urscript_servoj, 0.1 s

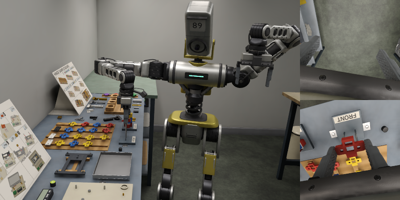R joints 103 84 -102 132 -88 90 -54, 308 -312 117, 1 0 -100, 97 22 1, 54. L joints -9 136 38 110 -39 92 -139, 326 238 351, 0 0 -100, 0 100 0, 110. Torso joints 428. Base. Camera 1494 40 595, -94 -19 -29, -21 98 4
servoj([1.8003, 1.4581, -1.7760, 2.3117, -1.5392, 1.5659, -0.9447]) # right
rq_move(130) # right
servoj([-0.1631, 2.3805, 0.6706, 1.9239, -0.6873, 1.6010, -2.4191]) # left
rq_move(0) # left
set_torso([0.428])
set_base([0.000, 0.000, 0.0000])

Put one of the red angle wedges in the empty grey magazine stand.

servoj([1.7801, 1.4580, -1.7870, 2.3120, -1.5613, 1.5452, -0.9444]) # right
rq_move(153) # right
